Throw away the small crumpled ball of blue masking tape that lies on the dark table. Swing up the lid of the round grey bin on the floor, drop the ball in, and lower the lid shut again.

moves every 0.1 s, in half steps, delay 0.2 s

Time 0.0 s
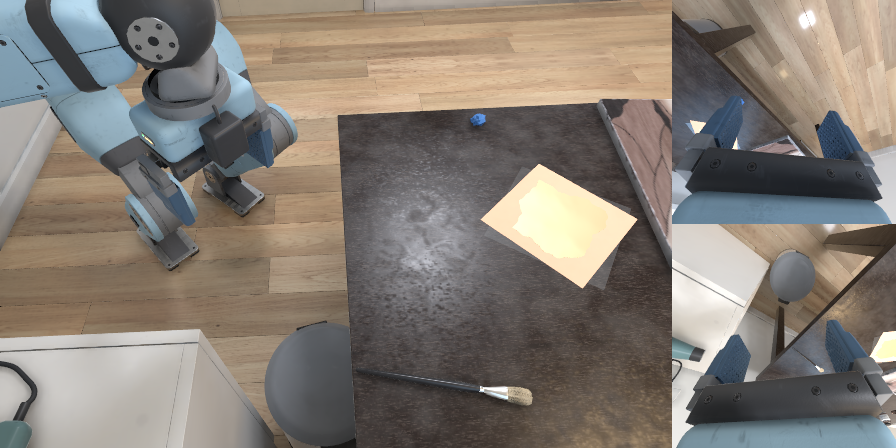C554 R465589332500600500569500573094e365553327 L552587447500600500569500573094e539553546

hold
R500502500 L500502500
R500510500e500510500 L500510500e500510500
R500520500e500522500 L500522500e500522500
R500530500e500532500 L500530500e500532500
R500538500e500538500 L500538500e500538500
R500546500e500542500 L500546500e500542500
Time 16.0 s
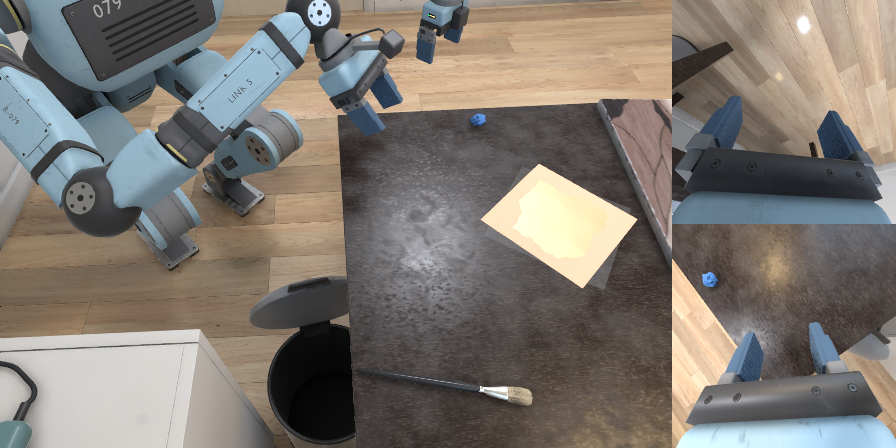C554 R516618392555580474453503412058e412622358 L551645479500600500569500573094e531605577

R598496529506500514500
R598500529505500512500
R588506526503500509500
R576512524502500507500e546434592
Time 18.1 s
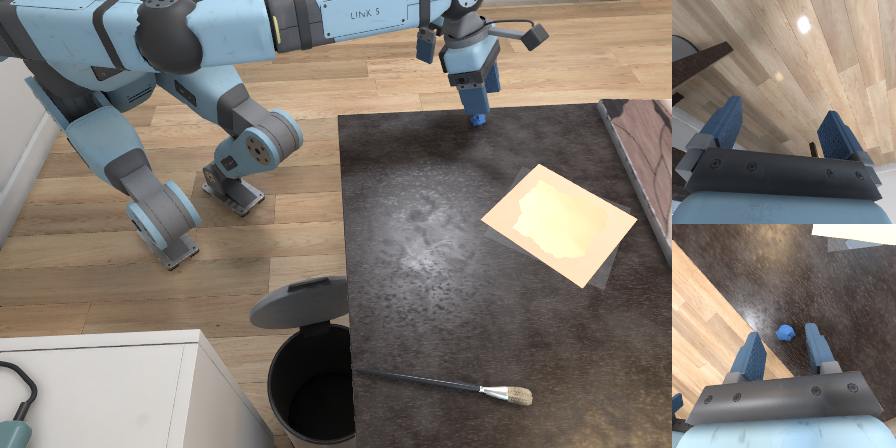C554 R556622405537591480452500412050e440584396 L551645479500600500569500573094e531605577

hold
R503508499499490497500
R505516497499482496500
R508524496499480496500
R509528499497480495500
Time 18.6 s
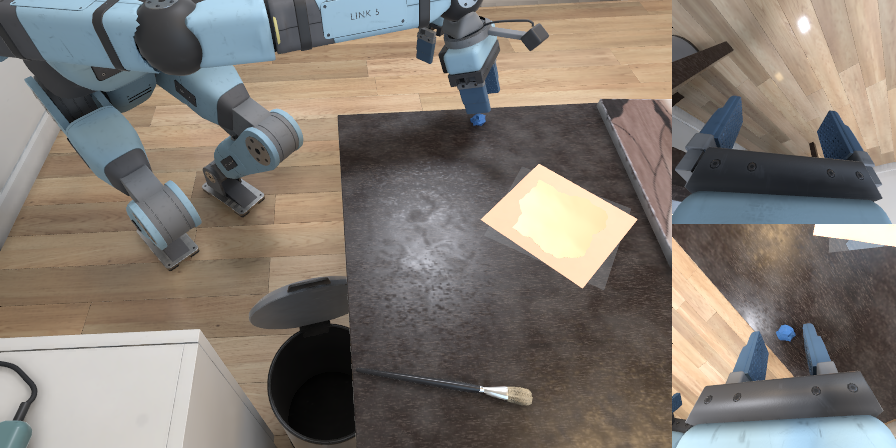C554 R556623405538590481455500411045e440584395 L551645479500600500569500573094e531605577

R509532499499486497500
R508532496499494497500
R504522499
R502506501500498500500
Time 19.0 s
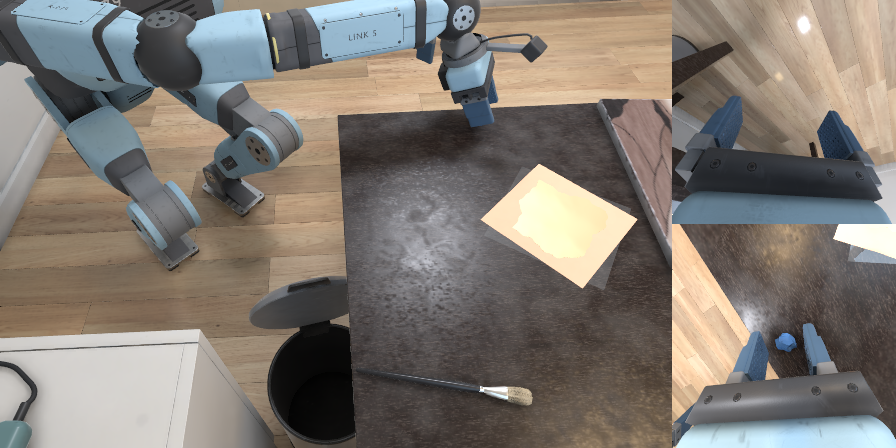C554 R558629404543589485468500405045e440588393 L551645479500600500569500573094e531605577

hold
R500500500500500500496
hold
hold
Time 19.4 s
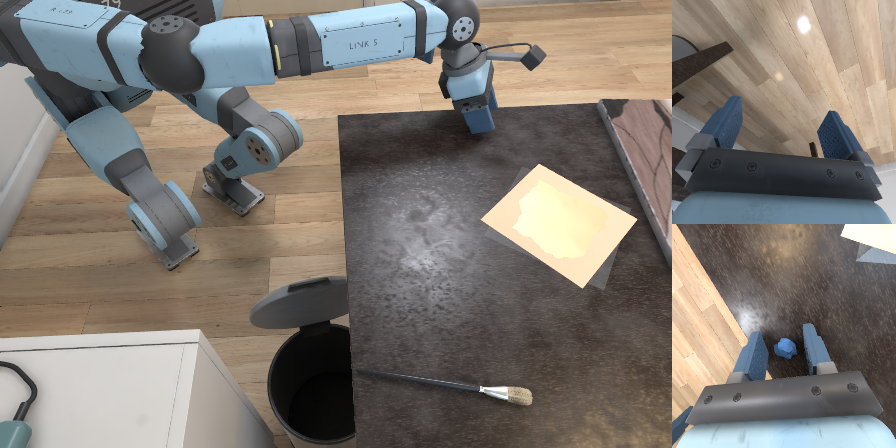C554 R559632404544589486469500405045e440590393 L551645479500600500569500573094e531605577

R500500500500500500496
hold
R500500500500500500496
hold
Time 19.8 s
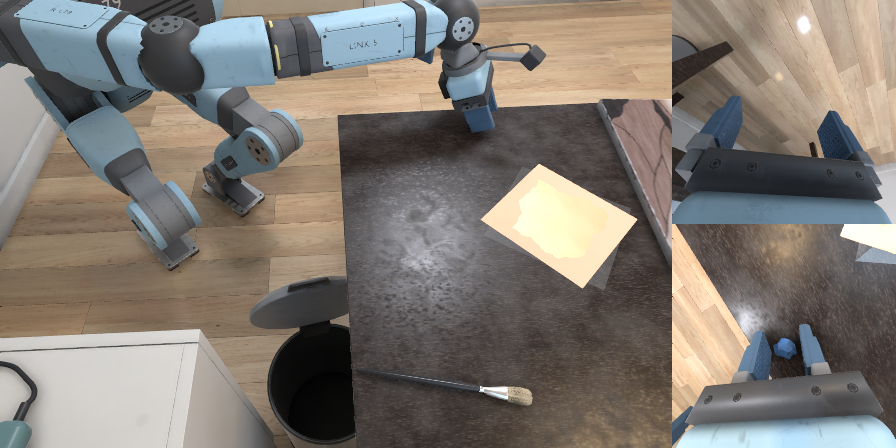C554 R559632404544589486469500405038e440590393 L551645479500600500569500573094e531605577

R500500500500500500496
hold
R500500500500500500496
hold
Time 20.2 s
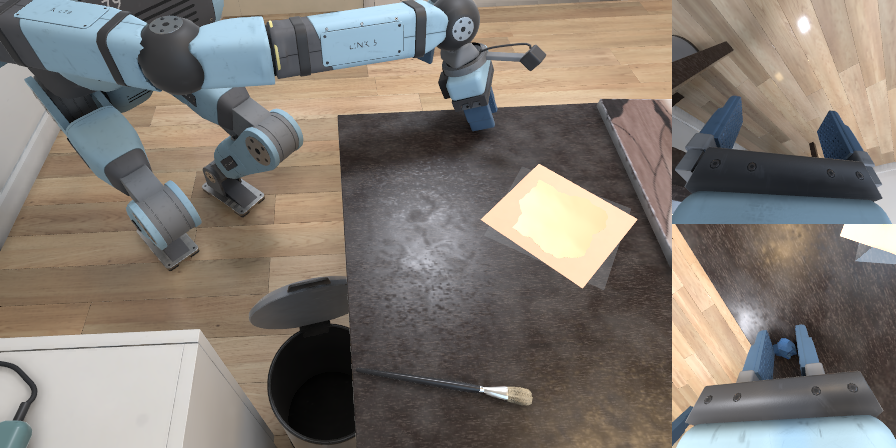C554 R559632404544589486469500405030e440590393 L551645479500600500569500573094e531605577

R500500500500500500496
hold
hold
R500498500
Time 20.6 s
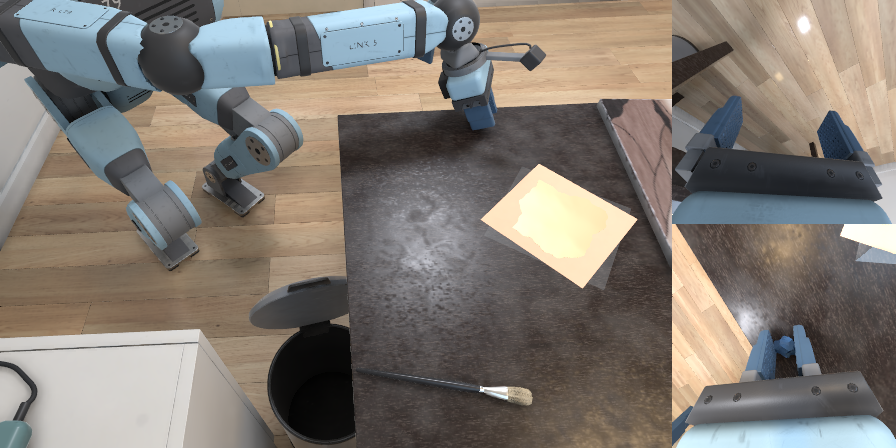C554 R559632404544589486469500405025e440590393 L551645479500600500569500573094e531605577

R500484500500500500496
R500466500
R500452500
R500446500
R500450500
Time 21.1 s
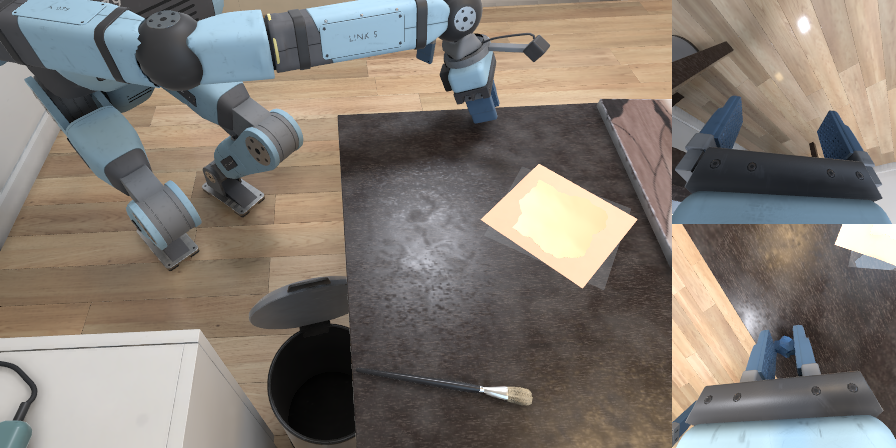C554 R559627404544589486469500405024e440588393 L551645479500600500569500573094e531605577

R500462500
R500480500
hold
hold
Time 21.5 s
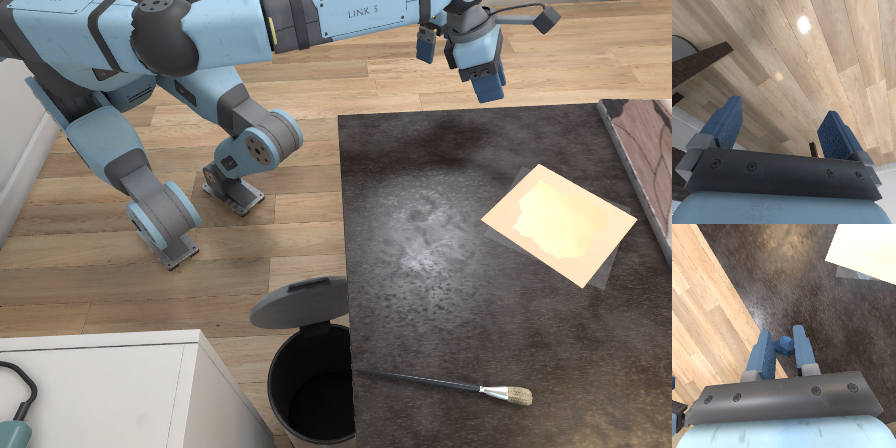C554 R559617404544589486469500405024e440583394 L551645479500600500569500573094e531605577

hold
R476488488502502501500e482484457
R448476477504504501500e462476413
R425470464508504502500e448478391
R414468460509506505500e441480393
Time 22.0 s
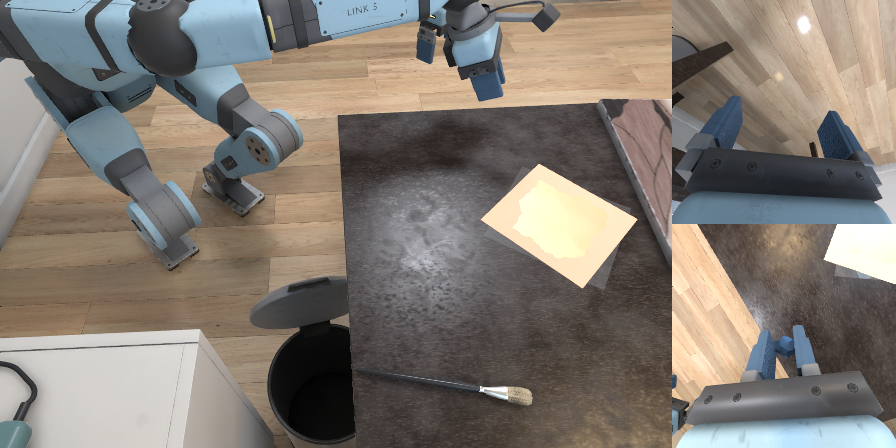C554 R557616403544589485468500405024e438581390 L551645479500600500569500573094e531605577

R409472455508506507500e433484399
R406476452508506507500e433488408
R405482449509508505500e429490413 L500500500
R406490445507508504500
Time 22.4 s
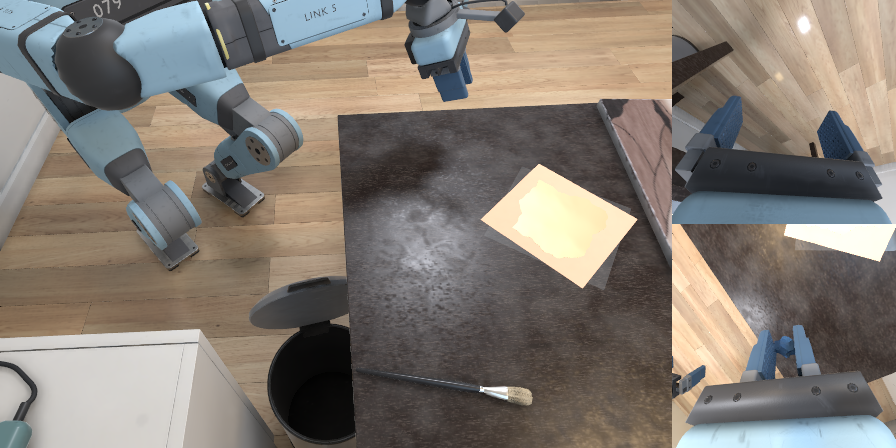C554 R539609395542590488464504407024e426577367 L551645479500600500569500573094e531605577

R409500442506508506500
R410508440506508506500
R412518439506510506500
R417528436506510506500e423512444
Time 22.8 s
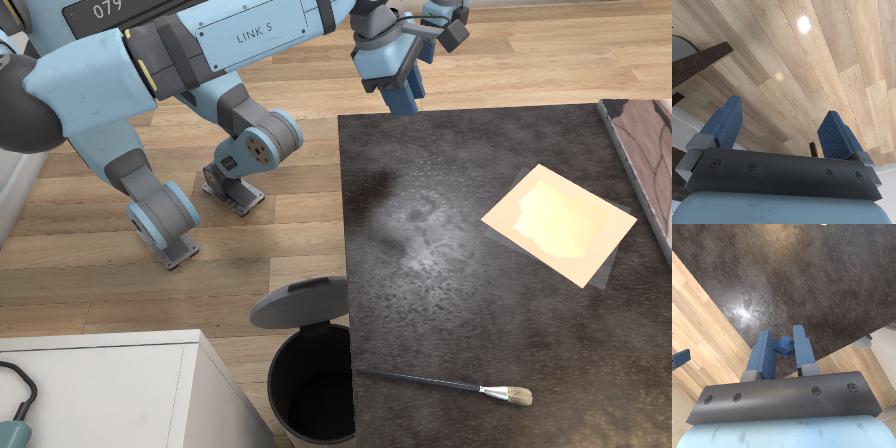C554 R519607383538592491459508409024e409576349 L551645479500600500569500573094e531605577

R422540434505508506500
R429548434505508506500
R435558433505508506500
R441562435503508505500
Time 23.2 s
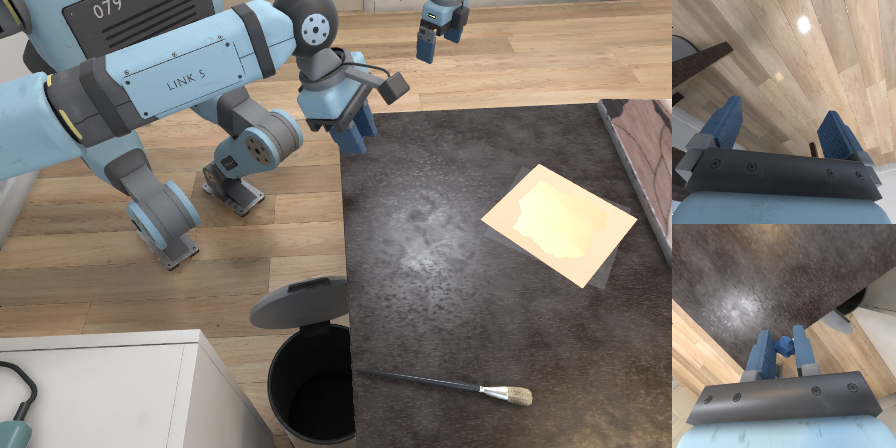C554 R501613369534594492452510413024e392580336 L551645479500600500569500573094e531605577

R448570438501506504500e441532473
R454576439501506504500e448530479
R460580439501506503500e455530484
R466584441501506504500e461538485 Le500500500
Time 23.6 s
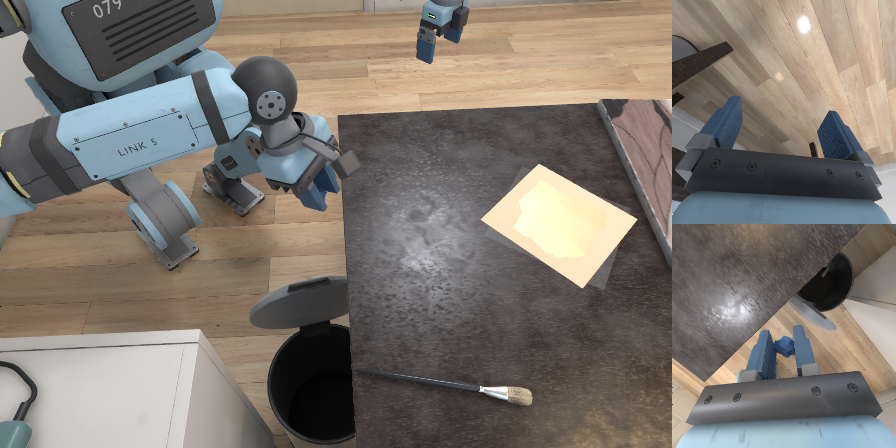C554 R488627355531595492447510416024e378587329 L551645479500600500569500573094e530604577

R472582443501506504500e471538493
R474584448499504502500e472538495
R480590450499504502500e480540498
R488588452499504502500e489536501
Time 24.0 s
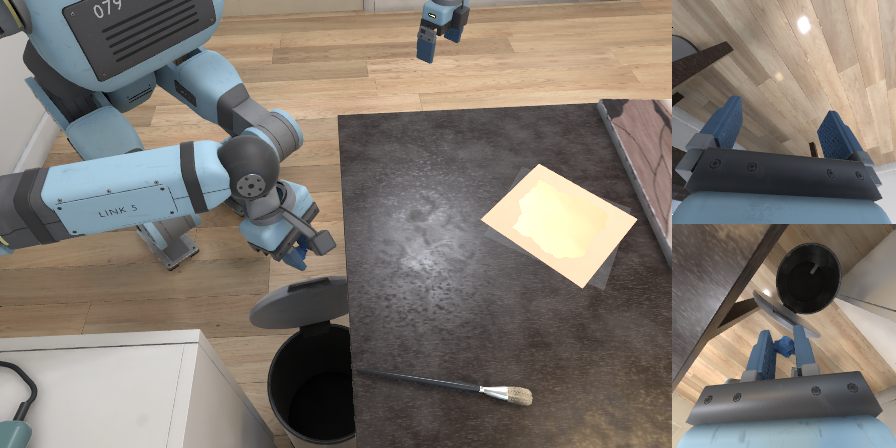C554 R480644342528596492443509418024e369595326 L551645479500600500569500573094e531604577

R492584458499504502500e499536504
R497582461499502502500e506534506
R503580465
R508578469497502501500
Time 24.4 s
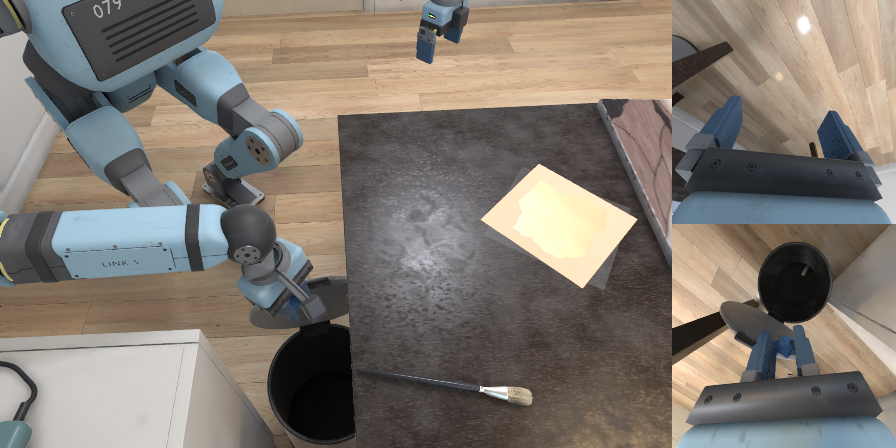C554 R477664331526596491441508420024e367603326 L551645479500600500569500573094e531604577

R514574475
R521570481500502500500
R525566487
R528564490
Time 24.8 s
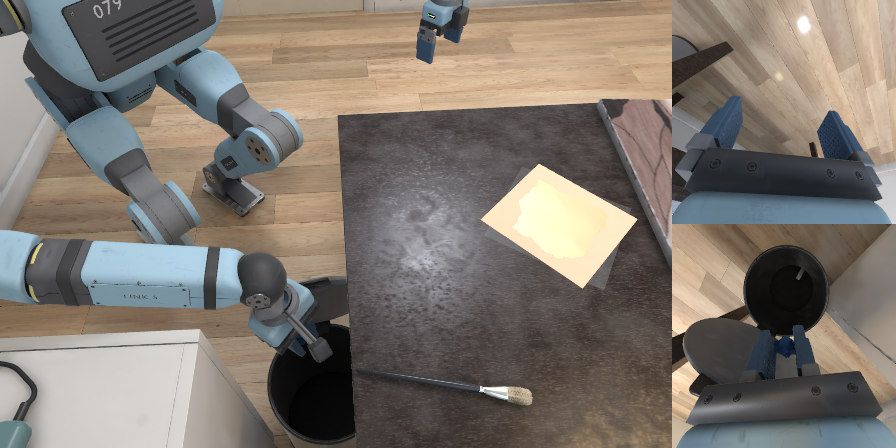C554 R479682324524596490440507420024e371612329 L551645479500600500569500573094e531604577

R527562494
R525562495e540528525
R516556497
R509544499
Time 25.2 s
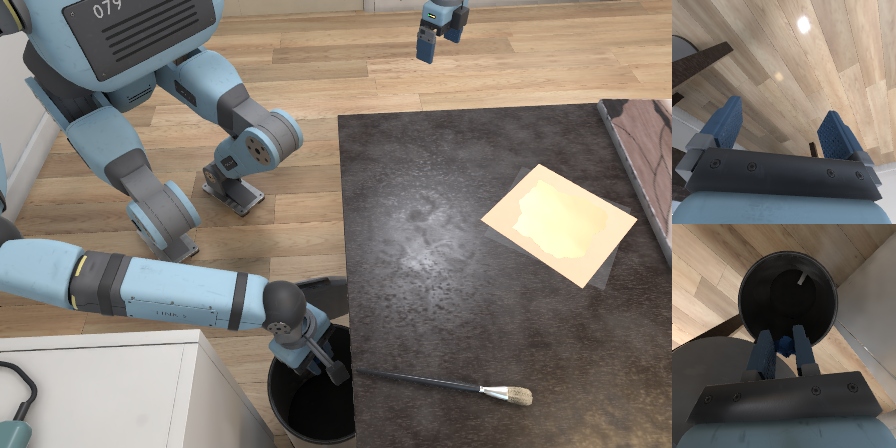C554 R484694322524597490439507421024e378620334 L551645479500600500569500573094e531604577

R502526501
hold
R500498500499502502500
hold
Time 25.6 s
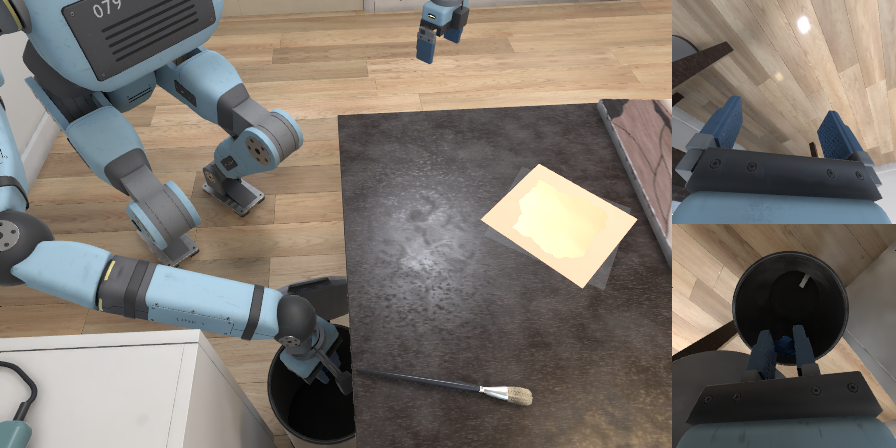C554 R487706321524596490439507421024e383625338 L551645479500600500569500573094e531604577

R500500500500500500500
R500500500500500500534
R500500500500500500500
hold
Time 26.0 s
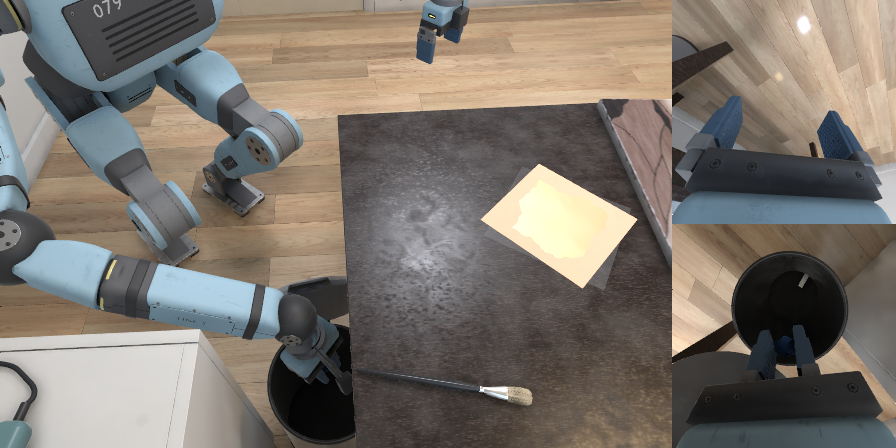C554 R487706321524597490439507421024e383624338 L551645479500600500569500573094e531604577

hold
hold
hold
hold
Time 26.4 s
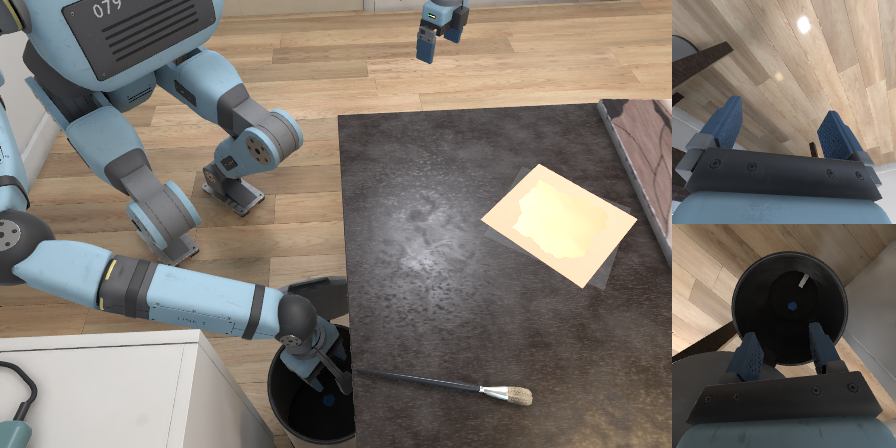C554 R487706321524597490439507421058e383624338 L551645479500600500569500573094e531604577

hold
hold
hold
hold
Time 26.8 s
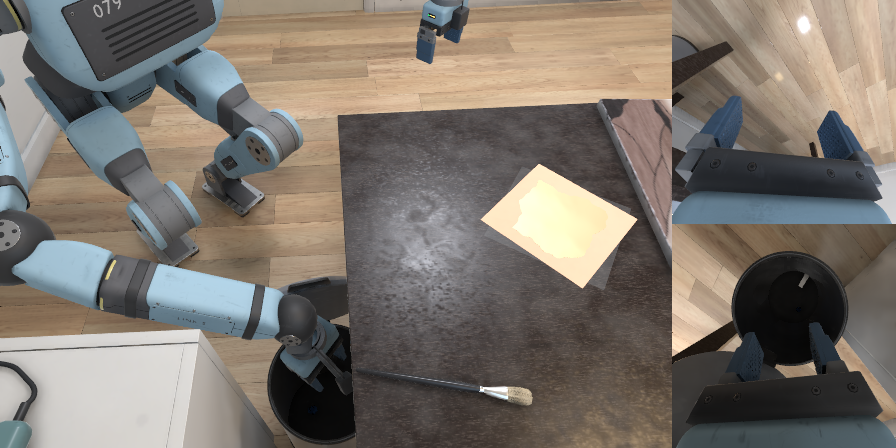C554 R487706321524597490439507421058e383625338 L551645479500600500569500573094e531604577

R499472497499500496503
R497440497496500492506
R492414498495500490500
R489404503494500486504e450452465
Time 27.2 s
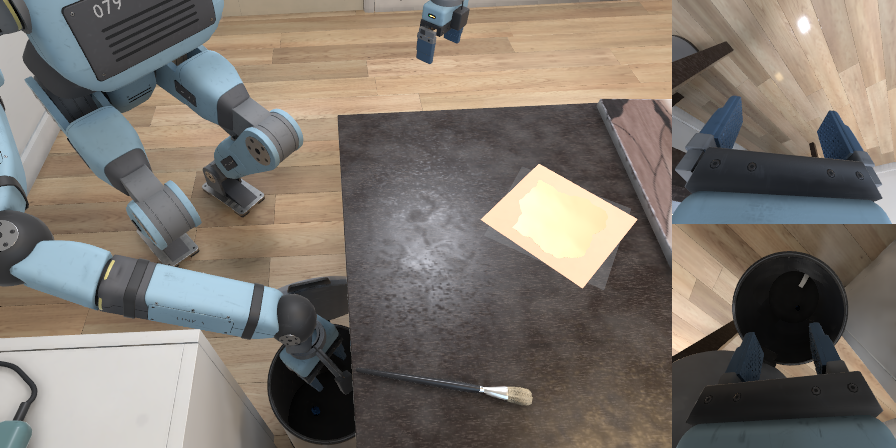C554 R487704321525596490439507421061e382624337 L551645479500600500569500573094e531604577

R486400506493500483500e446448466
R481400513491502481500
R474404523490502478500
R466410533489500476500
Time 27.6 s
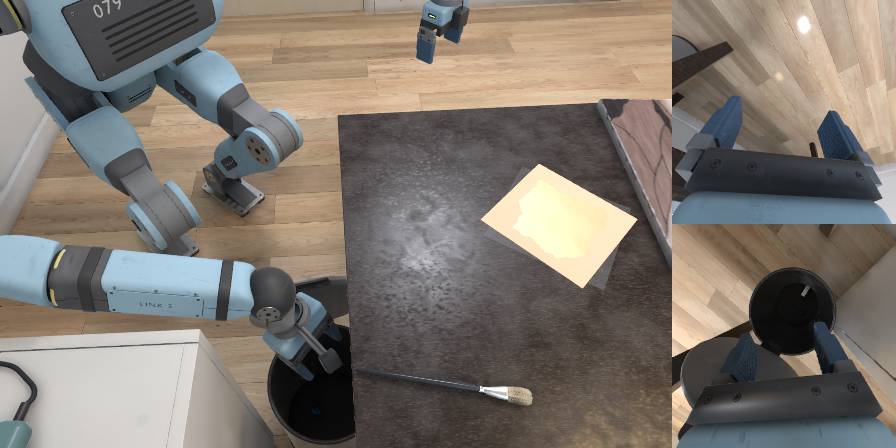C554 R484683322535592485440510421068e372613329 L551645479500600500569500573094e531604577

R457430549488500473500
R449454563489502469503
R444484571487502467500
R443508574484502465500
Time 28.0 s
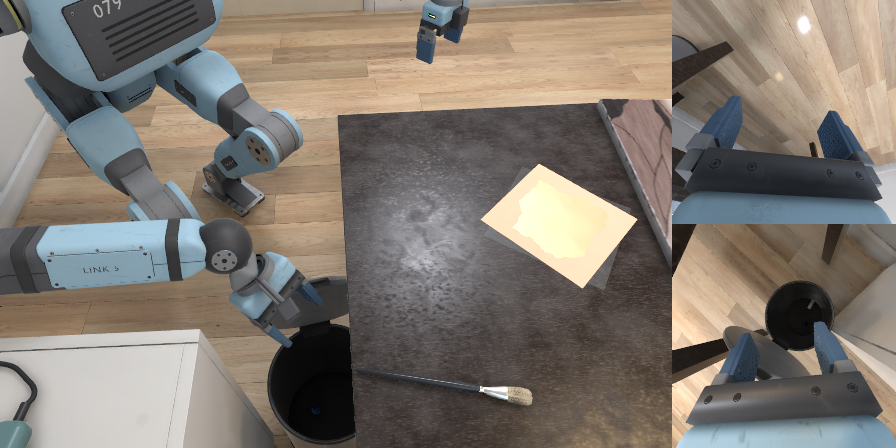C554 R477664329551583476441514420068e356607324 L551645479500600500569500573094e531604577

R445530575484500464500
R447542569483500461500
R448554565482502459500
R451560562480502456500
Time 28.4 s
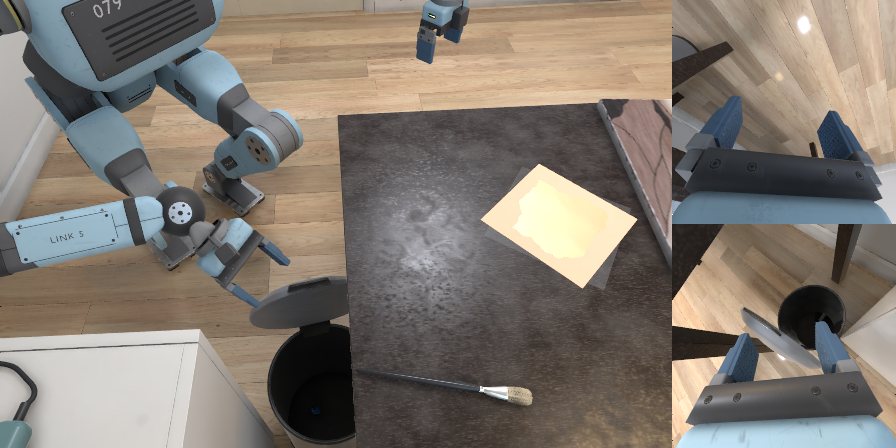C554 R464664345570563467444520419071e340616325 L551645479500600500569500573094e531604577

R453566556480502456500
R451572550480502456500e449590555
R452578539480502456500e457582556
R454584527480502456500e468574555
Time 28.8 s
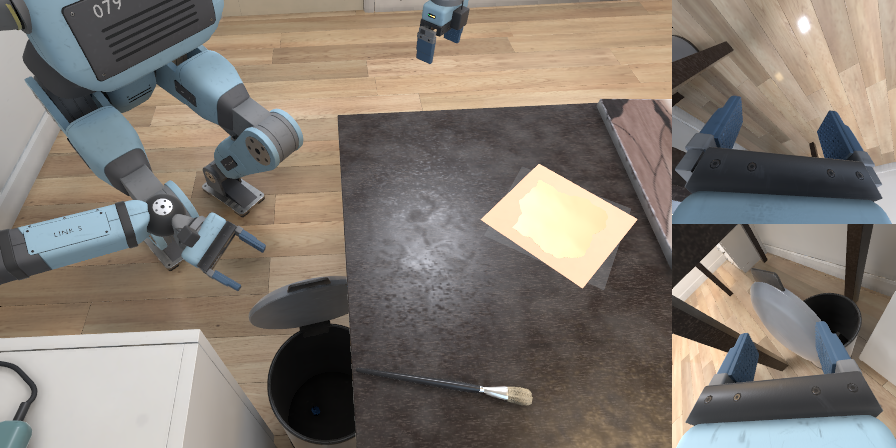C554 R453675358585533459451525417071e326637334 L551645479500600500569500573094e531604577

R459588510480502458500e484564550
R466588494481502460500e503554543
R479578474484502465500e519542531
R493564462486502470500
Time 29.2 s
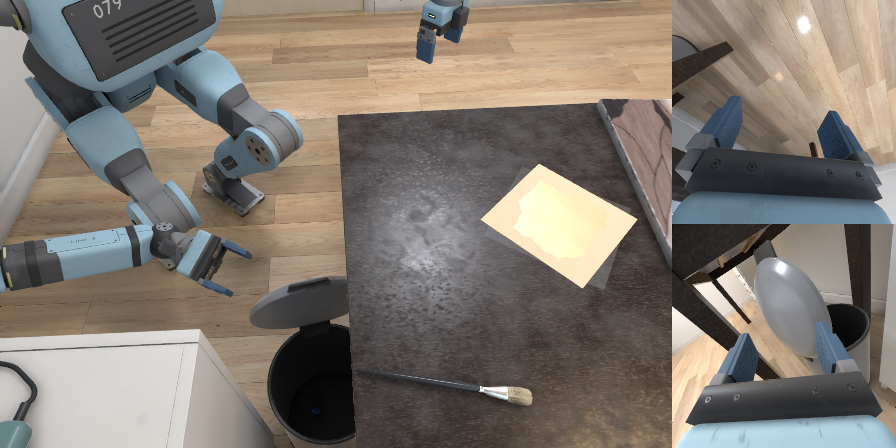C554 R443692363589497455458528414071e320652345 L551645479500600500569500573094e531604577

R512542456489500476500
R524524457491500481500
R532508464
R536498472499502497500
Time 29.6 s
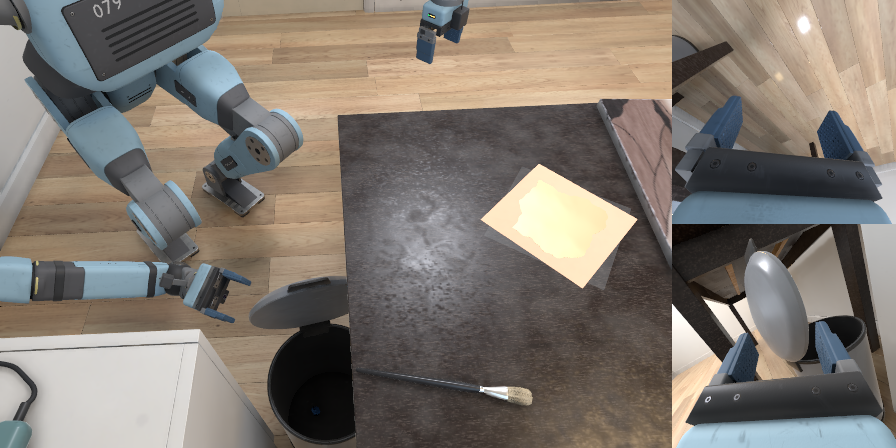C554 R442707356585471457464528411071e326660351 L551645479500600500569500573094e531604577

R534490477
R530488484500500500478
R525490487
R520492490
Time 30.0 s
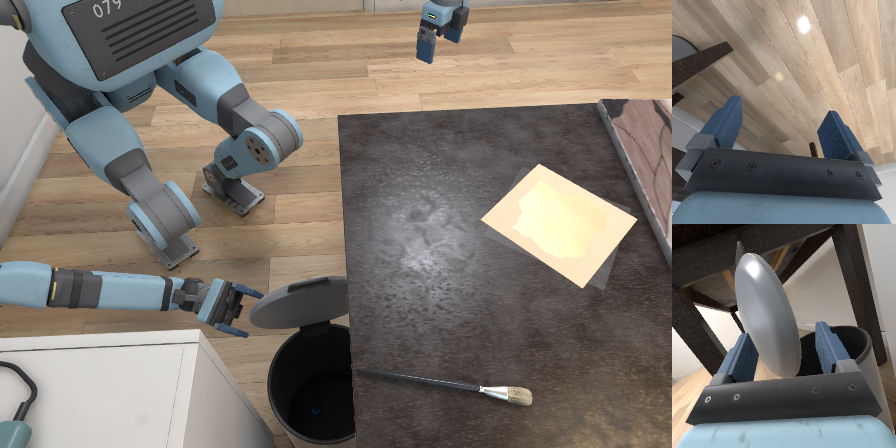C554 R449707349584466457465528410071e333662351 L551645479500600500569500573094e531604577

R511496493
hold
hold
hold
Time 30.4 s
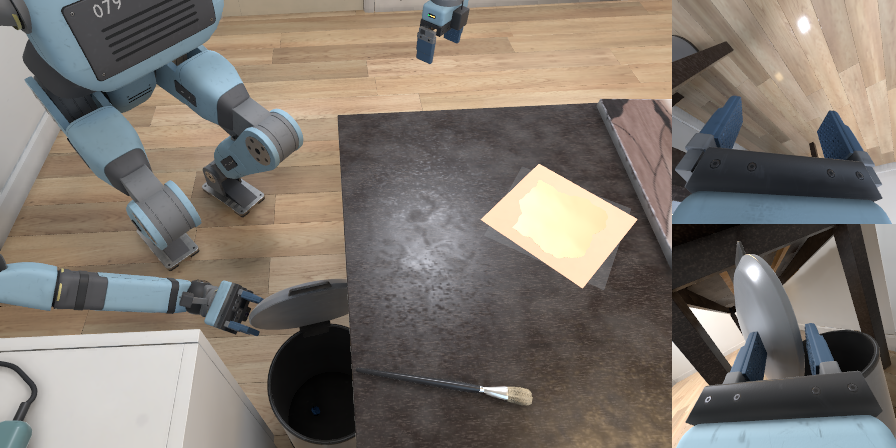C554 R453705347584466457465528410049e335662351 L551645479500600500569500573094e531604577

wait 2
R501500496506500500500
R503502490511502499500
R502502486513502498500
R503502482515502498500
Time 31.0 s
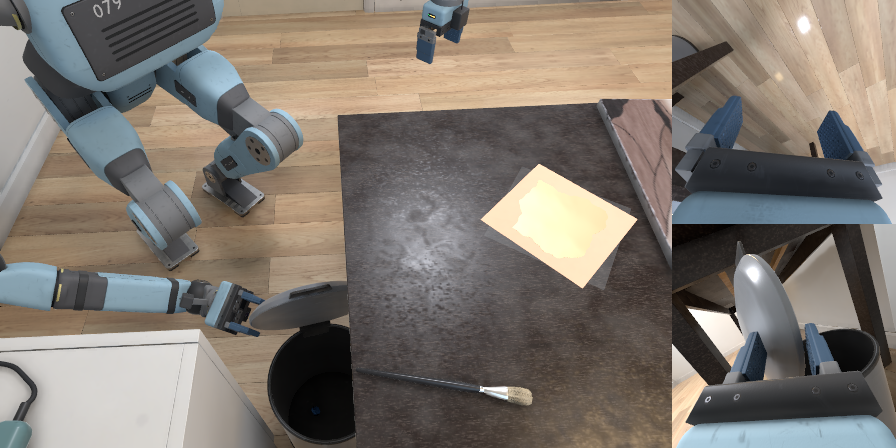C554 R454705346584467456465530411049e335662351 L551645479500600500569500573094e531604577

R504504480517504499500
R505506478521504498500
R505510472526506496500e505498497
R504512468530508497500
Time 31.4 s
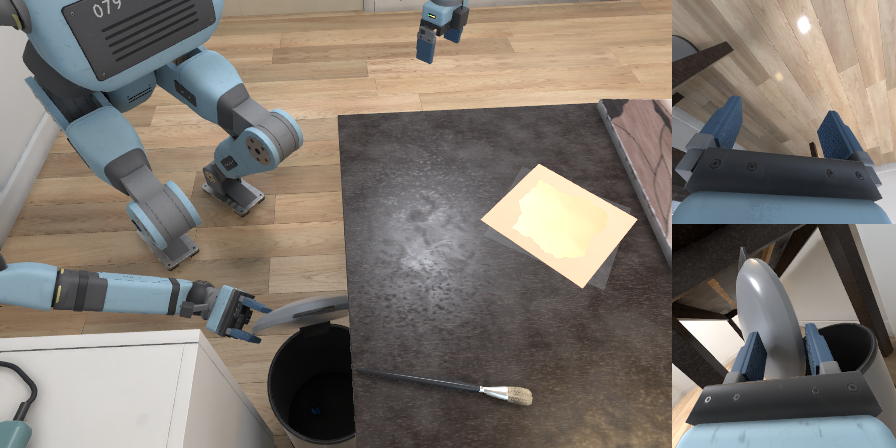C554 R454706342582472450463541417049e335662351 L551645479500600500569500573094e531604577

R506516466532508498500
R506520466534508498500
R506524466536510499500
R506526468535512501500
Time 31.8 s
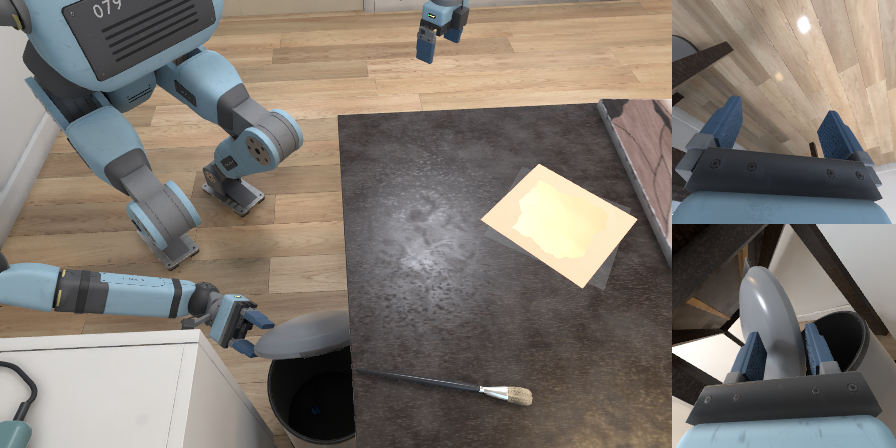C554 R456709335579483441461560431049e336662351 L551645479500600500569500573094e531604577

R505528472532514504500
R506530475531514508504
R505530477531516510500
R506528481529516513506
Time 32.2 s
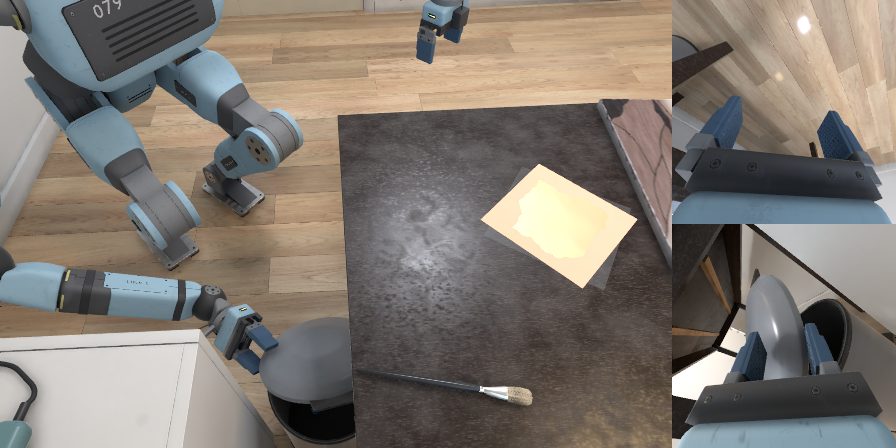C554 R457715328572501431454575453050e337664353 L551645479500600500569500573094e531604577

R507530483528516517500
R507530485526516517500
R504528487524512516500
R503524490522510515500e519492493
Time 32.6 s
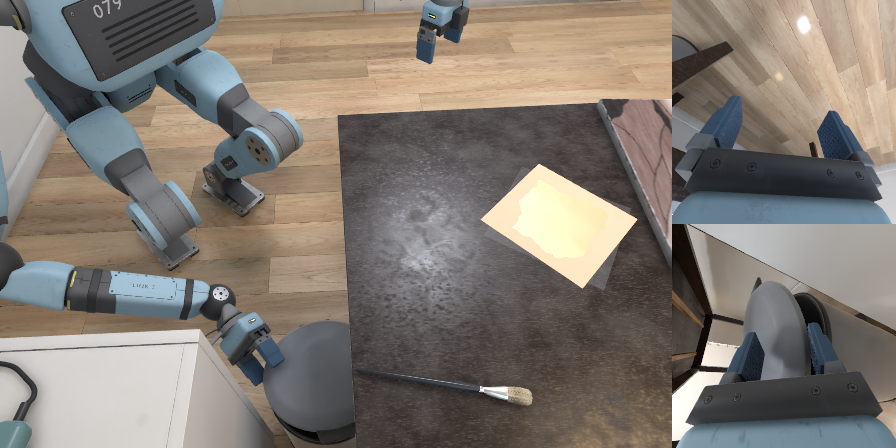C554 R458722324562525426441577477056e340665354 L551645479500600500569500573094e531604577

R500520494519508514500
R499514496513506511500
R497506495513506506500
R497502497511506504500
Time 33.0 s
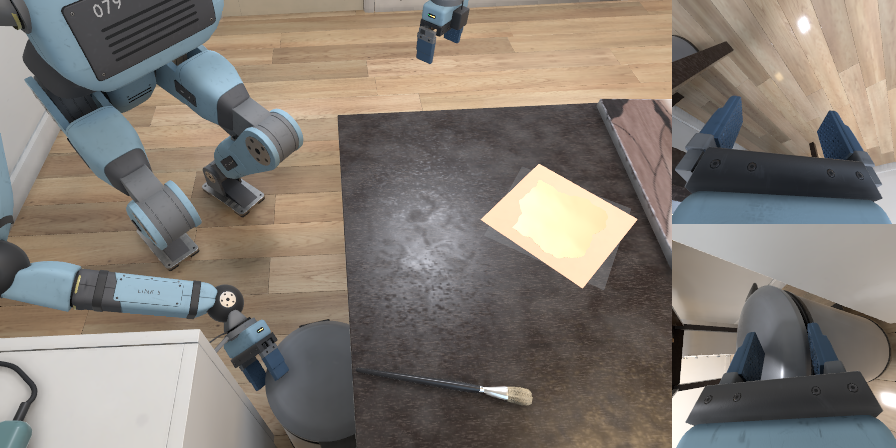C554 R459727322553543427432573493055e344664353 L551645479500600500569500573094e531604577

R497502497508504502500
R498502499
R498500499
hold
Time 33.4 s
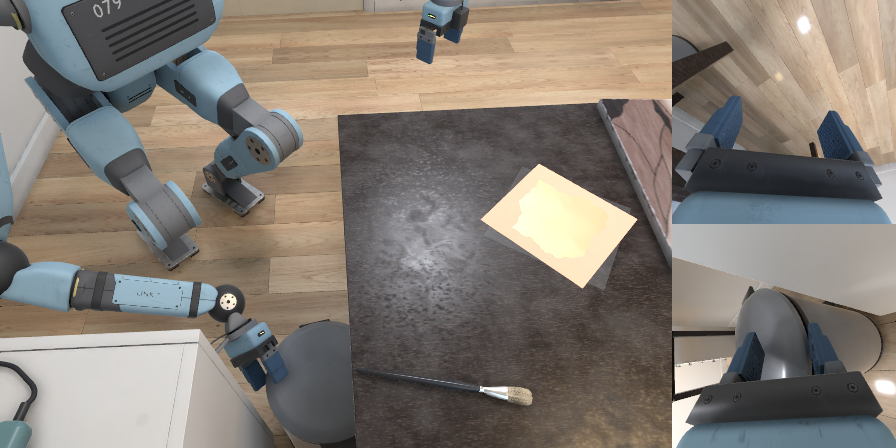C554 R458727322549549428430571500056e344663353 L551645479500600500569500573094e531604577

R500500500
R500500500
R498500499
R498502499
hold
R497504501
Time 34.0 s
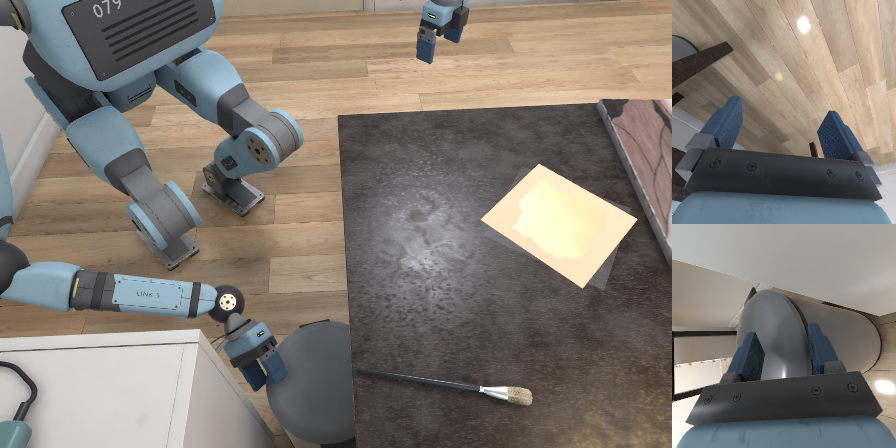C554 R458728322549549428430571500056e344663353 L551645479500600500569500573094e531604577

hold
R498502499
R498502499
hold
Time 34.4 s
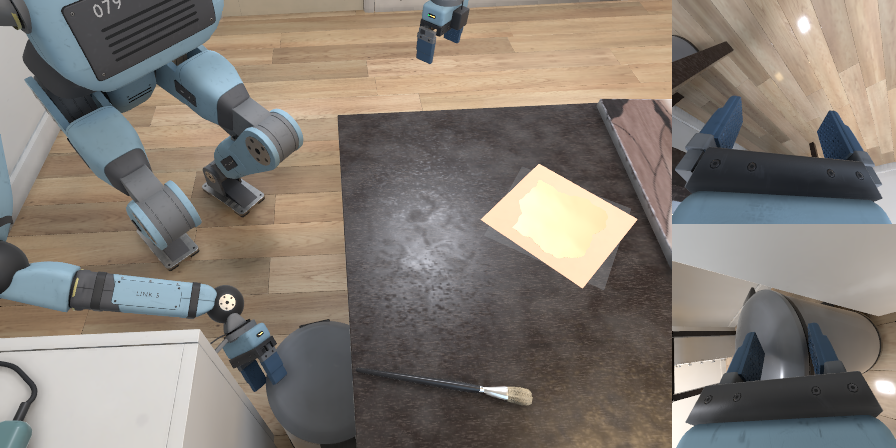C554 R457728322549549428430571500056e344664353 L551645479500600500569500573094e531604577

hold
hold
R481490509500500500504
R462478520500500500514
R463458537
